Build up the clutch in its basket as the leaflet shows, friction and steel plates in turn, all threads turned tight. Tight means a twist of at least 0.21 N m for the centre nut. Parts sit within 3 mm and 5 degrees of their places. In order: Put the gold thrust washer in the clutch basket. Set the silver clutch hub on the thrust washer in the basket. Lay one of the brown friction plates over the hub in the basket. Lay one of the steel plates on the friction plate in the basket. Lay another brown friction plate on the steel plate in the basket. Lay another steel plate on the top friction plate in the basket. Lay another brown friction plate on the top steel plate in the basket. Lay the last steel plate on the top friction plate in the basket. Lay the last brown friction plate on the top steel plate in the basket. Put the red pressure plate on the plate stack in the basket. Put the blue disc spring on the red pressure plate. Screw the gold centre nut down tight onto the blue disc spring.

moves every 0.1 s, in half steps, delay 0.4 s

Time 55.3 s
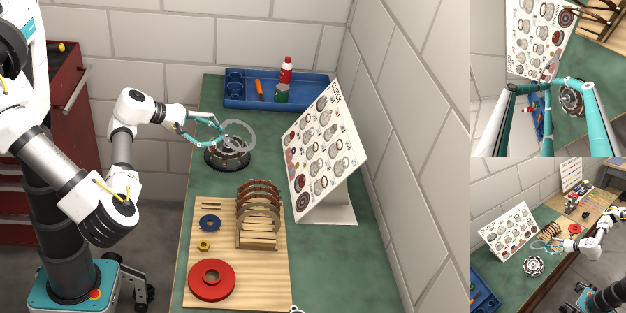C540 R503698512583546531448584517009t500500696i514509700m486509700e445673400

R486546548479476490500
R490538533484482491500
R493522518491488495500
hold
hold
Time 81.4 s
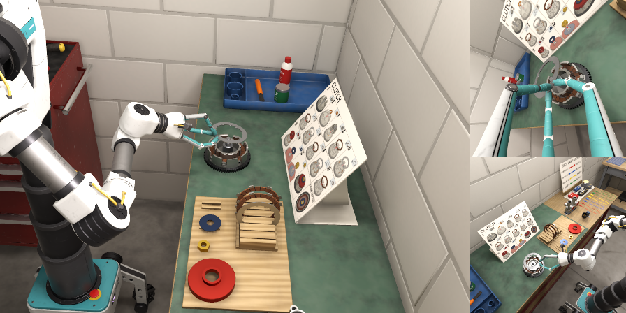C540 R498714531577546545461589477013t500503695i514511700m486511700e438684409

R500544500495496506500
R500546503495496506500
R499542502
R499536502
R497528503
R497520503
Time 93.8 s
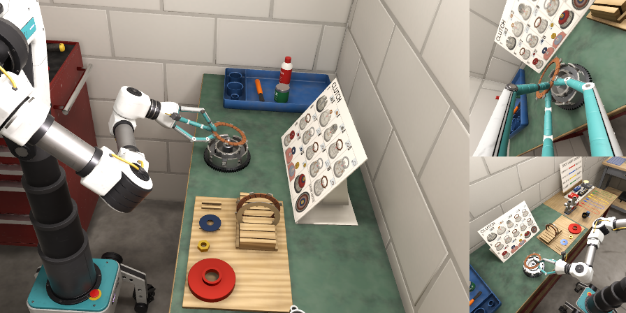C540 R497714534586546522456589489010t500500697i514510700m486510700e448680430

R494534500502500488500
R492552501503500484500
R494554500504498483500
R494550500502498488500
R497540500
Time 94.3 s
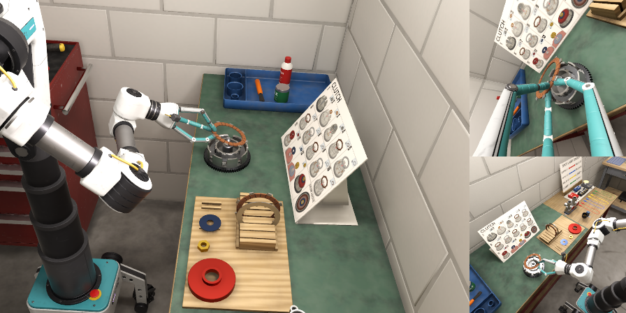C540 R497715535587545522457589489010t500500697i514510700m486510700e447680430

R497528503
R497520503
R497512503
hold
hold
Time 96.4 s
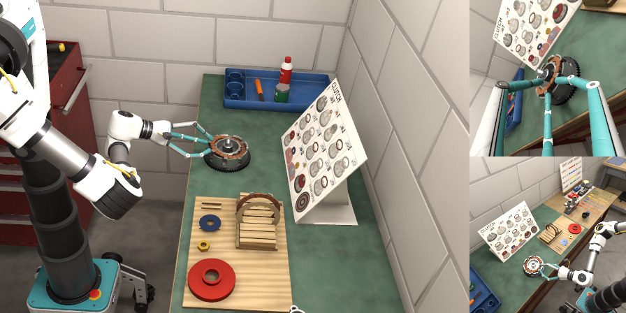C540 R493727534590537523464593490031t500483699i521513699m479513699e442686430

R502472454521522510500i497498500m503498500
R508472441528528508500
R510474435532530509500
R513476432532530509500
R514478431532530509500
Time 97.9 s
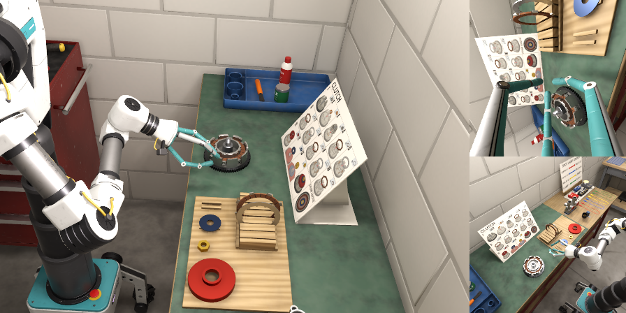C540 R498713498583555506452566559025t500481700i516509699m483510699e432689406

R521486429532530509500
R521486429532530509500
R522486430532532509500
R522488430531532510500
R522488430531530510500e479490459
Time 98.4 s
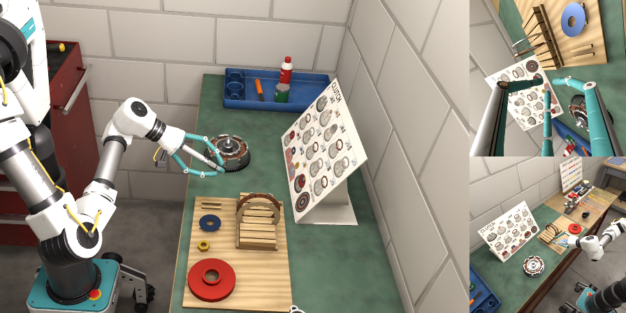C540 R503710481580560501465544582025t500481700i516509699m483510699e425690397

R525492430531530510500e478488458
R525494433530530507500e477488462
R525496440528528508500
R523502454523522507500
R520504470517516504500
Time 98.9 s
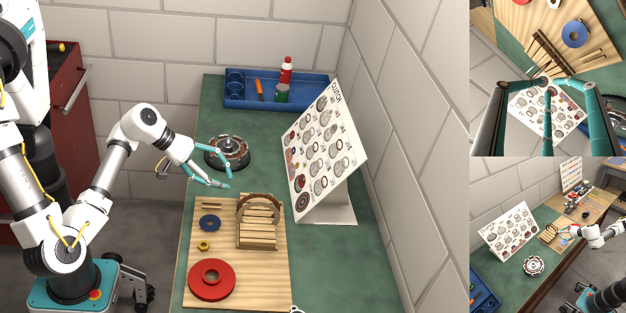C540 R507709466575566499482522596025t500481700i516509699m483510699e419689389

R513504485510510503500
hold
R500498500
hold
hold
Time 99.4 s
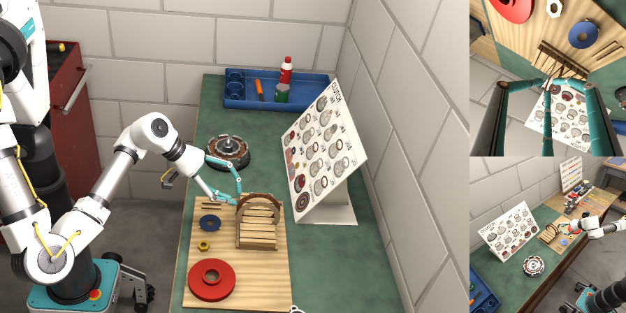C540 R513709454571570499500502600025t500481700i516509699m483510699e415687383

R512512502t500494500i505503500m495503500
R524524502t500493500i506503500
R533532501i505503500
R533530501t500498500
R527524502
R519518503
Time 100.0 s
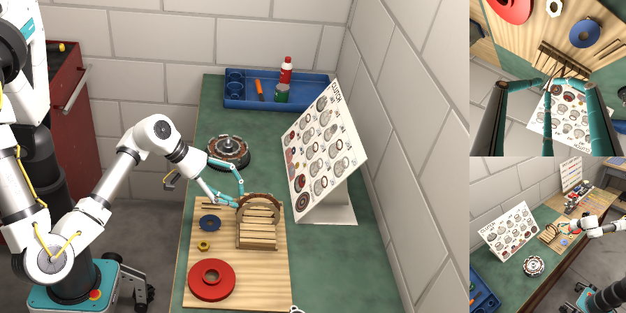C540 R515711453570571499502500600031t500478700i519511699m480511699e415687383

R510510503
R503504503
hold
hold
Rt500511500i491495500m509495500
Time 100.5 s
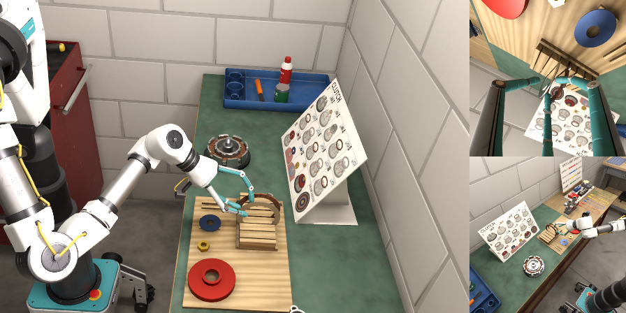C540 R521717453570571499502500600038t500474700i522513699m478512699e416688385

Rt500515498
Rt500516497
Rt500516496m502499500
Rt500514497
Rt500513497
Rt500513497i500497500m500498500
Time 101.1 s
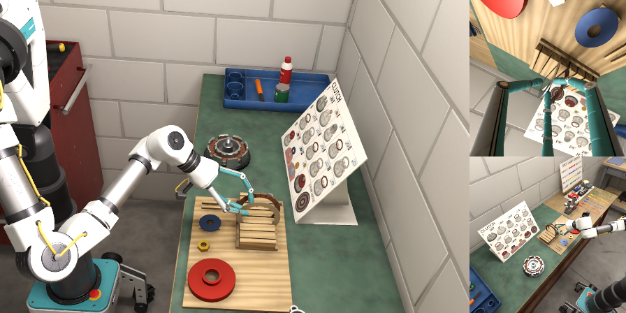C540 R521718453570571499502500600021t500485699i515509699m485509699e416688385

Rt500514496i500495500m500495500
Rt500516494i500492500m500491500
Rt500519491i499489499m500488499
Rt500521490i499486498m500484498
Ri498484497m501482497
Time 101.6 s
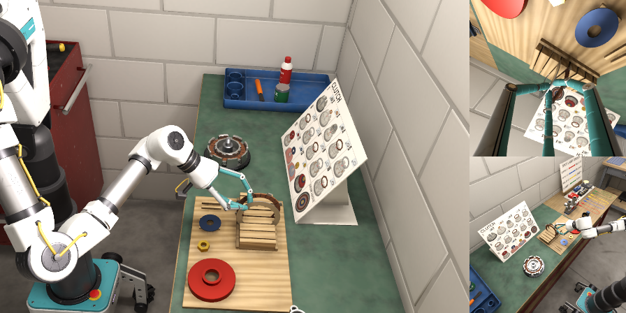C540 R521717452570571499502500600011t500501697i514511700m487511700e416688385

hold
R499494502498500499500
R499478502t500507496i500497499m500497499
R499456502t500511494i499496498m501495498
R497430503497498497500t500513492i499493497m501492497
R496414505494494498500t500517491i498490497m501489496
R493410512485484493500t500520490i498487497m501485496
R490410521478476489500i498484498m501482497
R486416535472470487500
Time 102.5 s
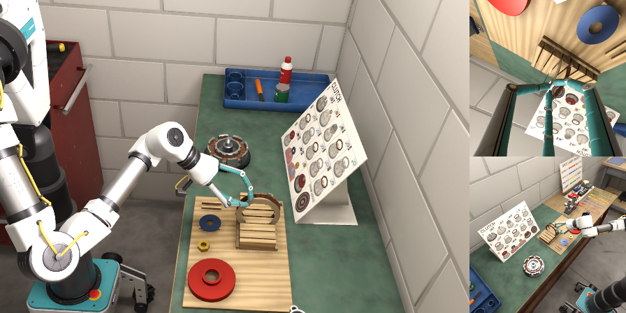C540 R522715452571571498502500600011t500501696i514511700m487511700e417687385

R484420544470468485500
R480428554470466485500
R478434560470466485500
R476442569470466485500
R474450575470466485500
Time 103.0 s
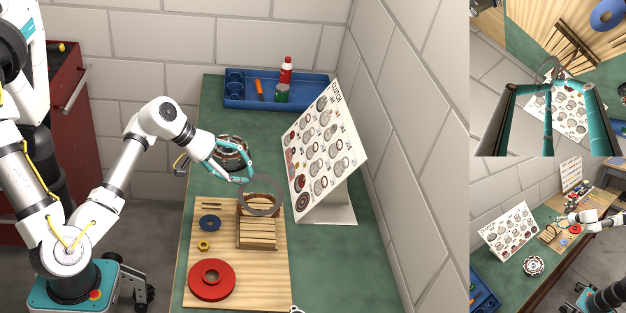C540 R520694456575566500487515598012t500502695i514511700m486510699e425682384

R474460580472466484500
R472470583472466484500
R470482585470466485500
R469494589470466485500
R471504588470466485500
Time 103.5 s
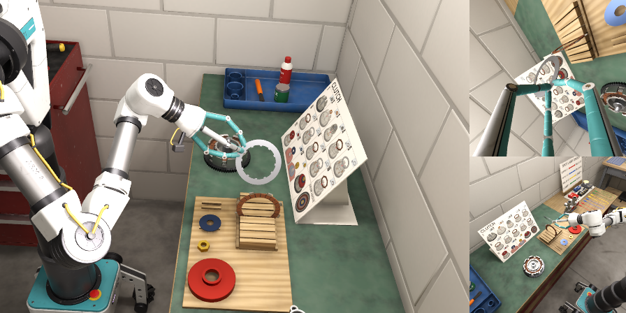C540 R517682469581559506468536587012t500502695i514511700m486510699e434677387

R471516588470466485500
R472524583470466485500
R473532582473466485500
R474538577473466485500
R475546576470464485500
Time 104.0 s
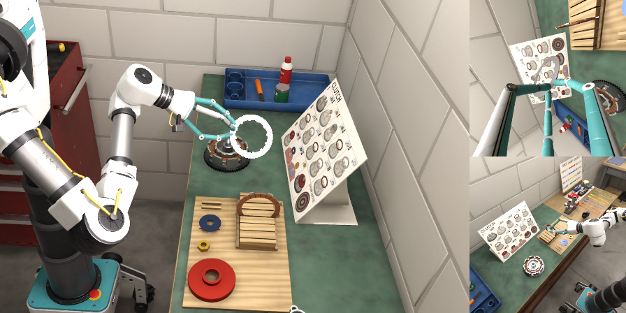C540 R511678490585551516452560563012t500502695i514511700m486510699e442675395

R476552572470464485500
R478556570470466485500
R480560564470466485500e515490513
R480562561470466485500e515488513
R481566557470466485500e515488510
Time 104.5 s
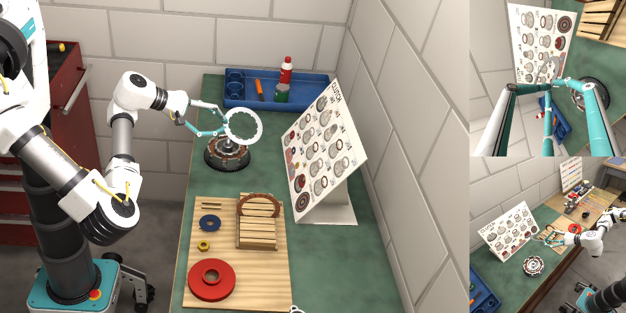C540 R505686508584546527447577534012t500502695i514511700m486510699e445674402

R480568554472466487500e512490510
R483570548472466487500e511490509
R485566542475468487500e511490509
R490556531479474490500
R493544520485482493500
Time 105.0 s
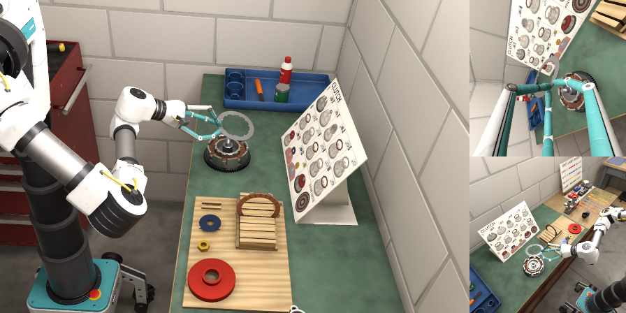C540 R501700523581545538451587502012t500502695i514511700m486510699e449672406

R495524512491488495500
hold
hold
hold
R499514502496500502500
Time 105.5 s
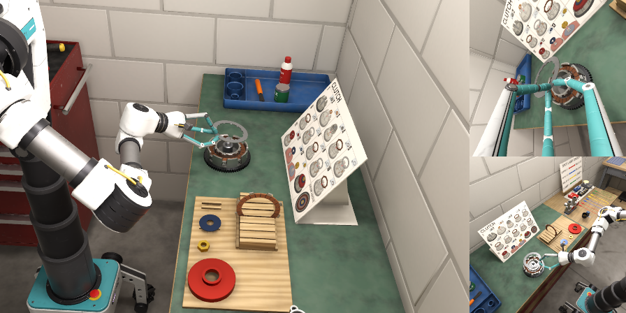C540 R499714531576545546460589478012t500502695i514511700m486510699e451671409

R499532502495500503500
R497546503492498504500
R497548503492498504500
R496542502
R497536500
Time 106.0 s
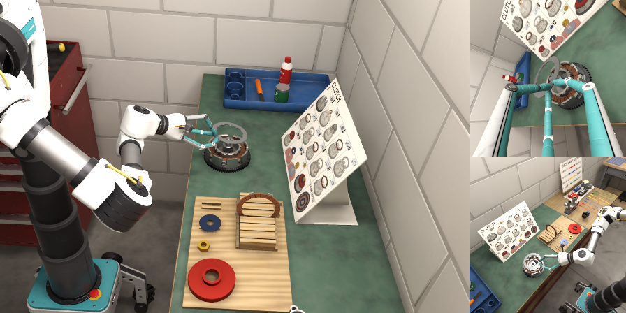C540 R499716531576546547461589476012t500502695i514511700m486510699e451671409

R497528500
R499520502
R497510503
hold
hold
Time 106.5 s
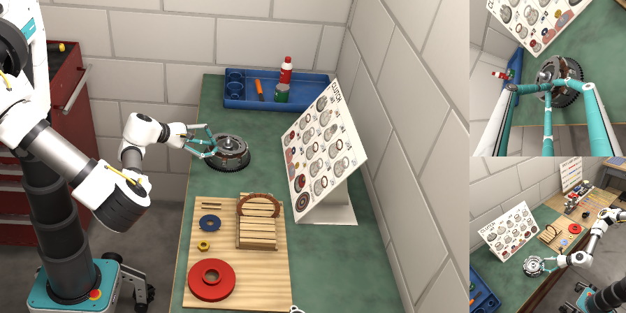C540 R498726531574549545459587472012t500502695i514511700m486510699e450673410

hold
R499500502t500502500i500498500m500499500
Rt500501500i500500501m500500501
Rt500499500i501500500m499500500
Rt500499499i502500499m498499499
Rt500498499i503500499m497500499
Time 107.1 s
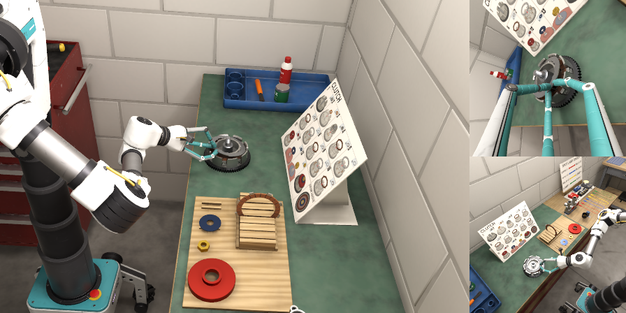C540 R498728531574550545459587472012t500502695i514511700m486510699e449674410

R497498500t500498500i503501500m497501500
R490498497t500487502i505500500m495501500
R482496493t500486503
R476492491499500502500t500488503i503499500
R478484489496500505500t500494502m498501500
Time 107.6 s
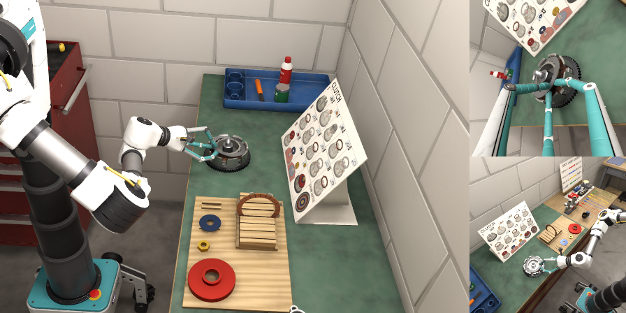C540 R498728531574549545459587472014t500499695i515513700m484512699e449674410

R484478494493500512500i499499500m500499500
R493474499489500517500i497498500m502499501
R496476502489500517500i496498499m503498500
R497482503491500514500i497498500m504498500
Ri499499500
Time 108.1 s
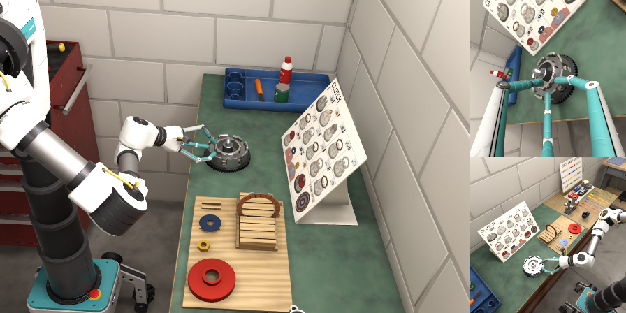C540 R495727529574551545459586471030t500483699i520512700m479512699e448674409

R499494502t500499500
R499496502499500502500
hold
hold
R496488492493496499500t500497500i503502500m497502500
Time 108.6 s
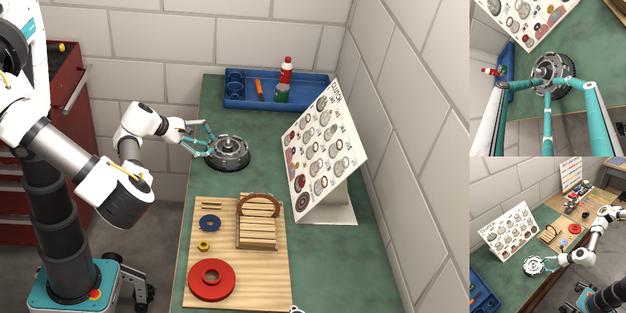C540 R494724528568561541450579466025t500482699i516510700m483510700e453669409

R497478476484492497500t500493500i506504500m494503500
R500468453475488495500
R506466437468486494500m497502500
R512466424462484492500i501500500
R516466419460482492500
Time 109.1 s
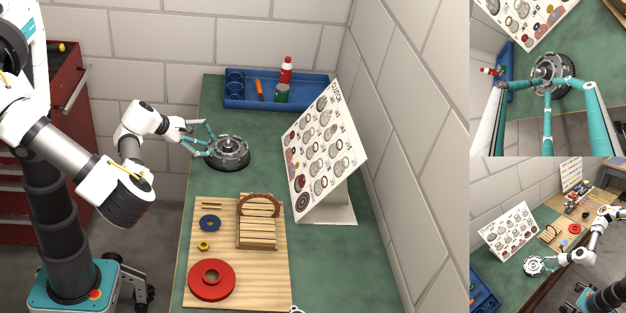C540 R494723528567562541449579464027t500480699i517510700m483510700e453668409

R517468418458482494500e522412453
R520472417458482494500
R523474417458482494500
R523476417460482492500
R523476417460482492500
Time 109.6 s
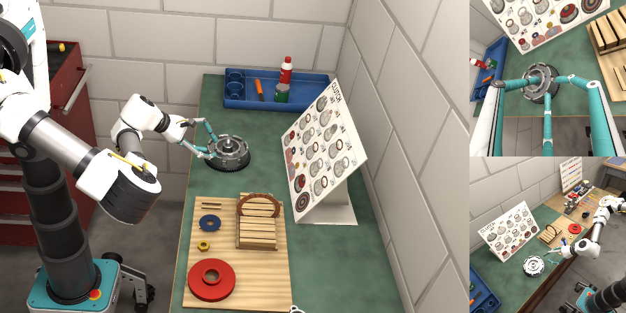C540 R496717513566567533459570441039t500474699i522513700m478513700e458655401

R523476417460480492500
R524478416458482494500
R526480417458482494500
R527482418458482494500
R530486418460482492500
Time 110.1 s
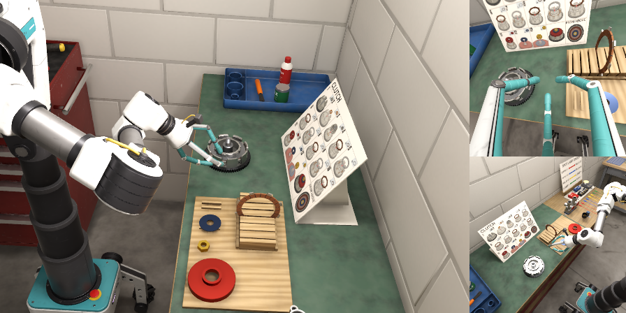C540 R501712494566572521472550418039t500474699i523513700m478513700e460637391

R529490422460482492500
R529494428464484493500
R528500445470486495500
R527504462477490496500
R515506482486494498500
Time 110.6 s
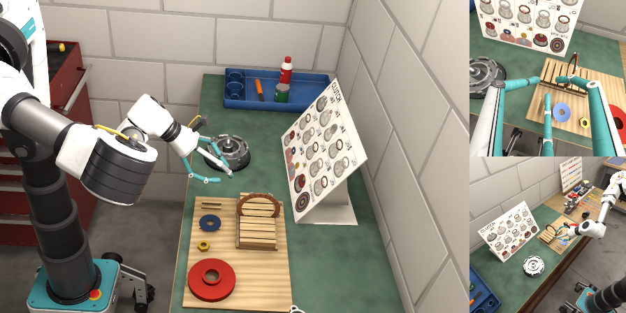C540 R507708474568573508488522403039t500474699i523513700m478513700e459623383

hold
hold
hold
R512510502
R526522503498500499500
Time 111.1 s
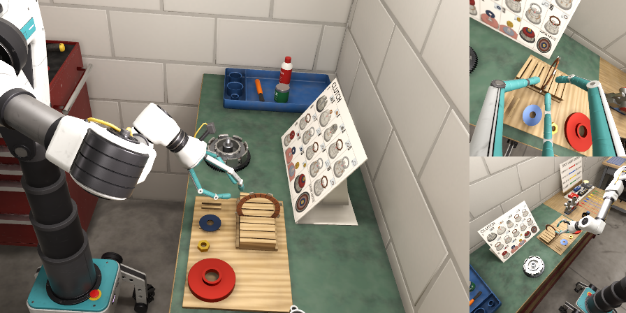C540 R514708461570571500498501400039t500474699i523513700m478513700e457617380

R534530503
R531530503
R524526502
R517520501
R512510502
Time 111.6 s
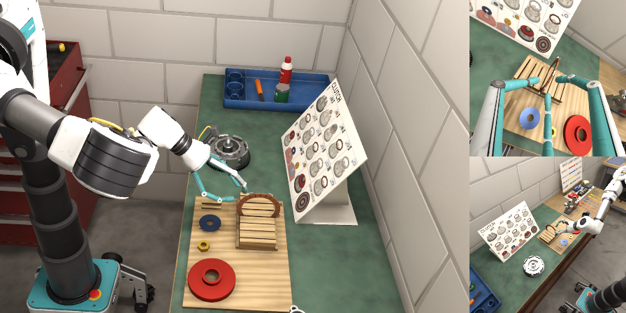C540 R517711461571571499498500400039t500474699i523513700m478513700e458618381

hold
hold
hold
Rt500511501i491495500m509495500
Rt500514499
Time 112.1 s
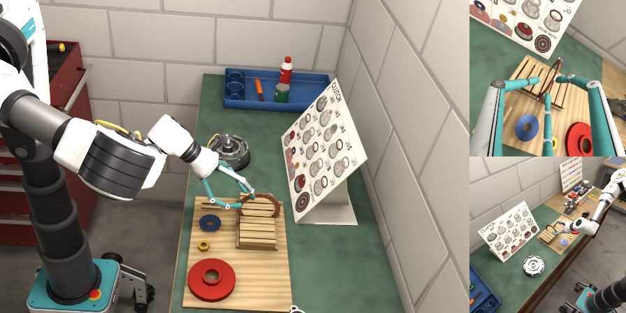C540 R521716461571571499498500400039t500474699i523513700m478513700e459621383

Rt500515498
Rt500516496
Rt500515497
Rt500514497
Rt500515496i499497500m500497500
Rt500517493i498493499m501493499
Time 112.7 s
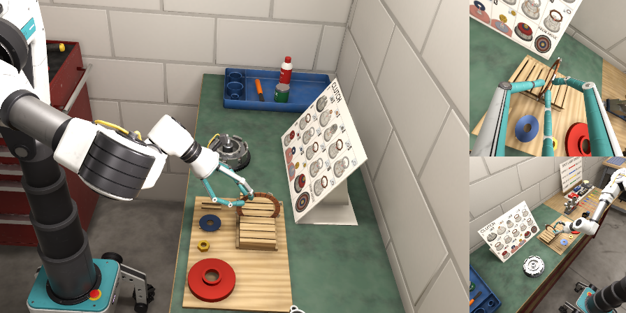C540 R522716461571571499498500400017t500488698i514508700m486509700e459621383

Rt500520491i498489498m501490498
Rt500521490i498485497m502486497
Ri497481496m502483496
Ri496480495m503480496
hold
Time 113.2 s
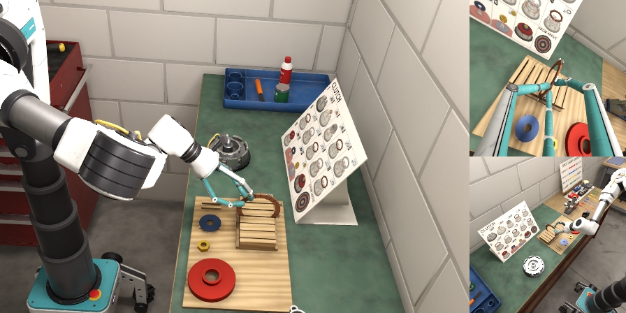C540 R522716461571571499498500400012t500500697i514512700m486512700e459621383

R497494503
R497478503
R497458503
R497434503503502500500
R495424506506504500500
R492426522515508497500t500508496i500497499m501497499
R485440540525514498500t500513493i499495499m501495499
R477462559533518499500t500517491i499492499m502493498
R471476575537520497500t500520489i498487498m502488497
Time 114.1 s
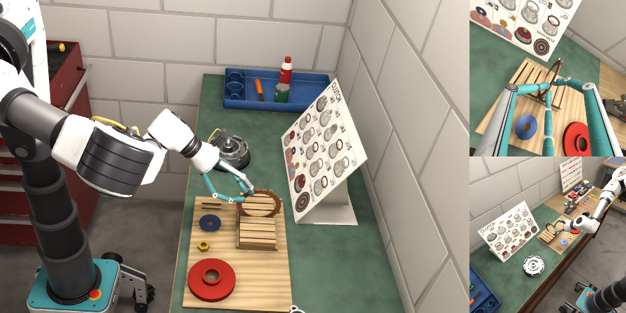C540 R522710461571571499498500400010t500500697i514510700m486510700e459617382

R469488584538522495500i497483497m503484496
R468496588539522497500t500518491i496480496m504480496
R468502588539522497500
R468506588541522495500
R468510585541522495500
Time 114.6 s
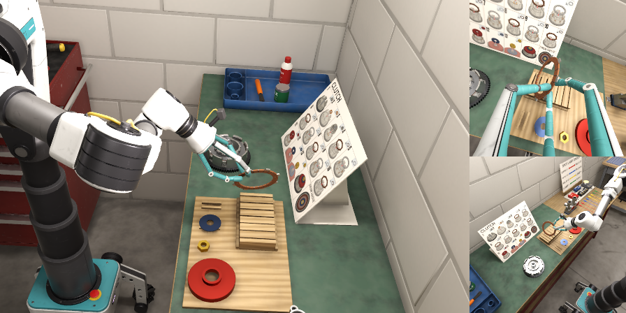C540 R519699468571570504489516402014t500502695i514512700m486513700e459616383

R468512585541522495500
R468516585539520497500
R468516585539520497500
R468518585539522497500
R468520585541522495500
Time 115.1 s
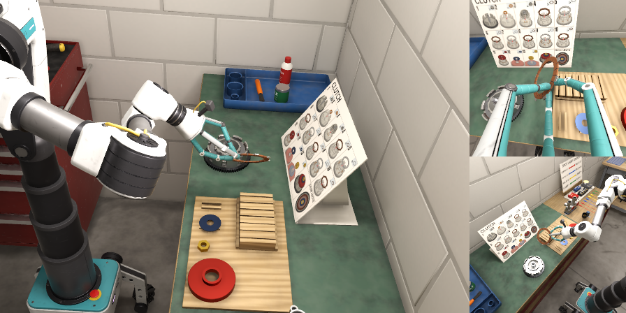C540 R512699489575565512473548416011t500501695i514510700m486511700e463630393

R466524587541522495500
R468524585541522495500
R468526585539522497500
R467528582539520497500
R468532578539520497500
